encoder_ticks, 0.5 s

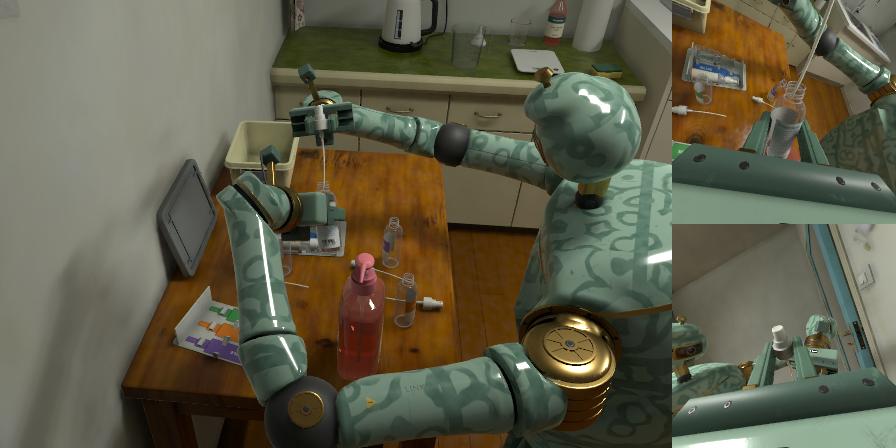R joints 95 21 -57 68 -31 82 -91, 572 -4 1157, -38 85 36, 88 45 -13, 25. L joints 103 41 -64 95 -77 88 -46, 530 62 1032, -16 -81 -56, -94 -5 35, 37. Torso joints 167. Base. Camera 186 779 1618, 33 -73 -60, -91 -42 1
3126,2292,1395,2823,1698,2985,1017,25,3221,2510,1320,3125,1171,3046,1520,37,167,0,0,2048

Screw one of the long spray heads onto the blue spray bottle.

3057,2284,1364,2880,1706,2937,962,20,3221,2510,1320,3126,1171,3046,1521,33,166,0,0,2048
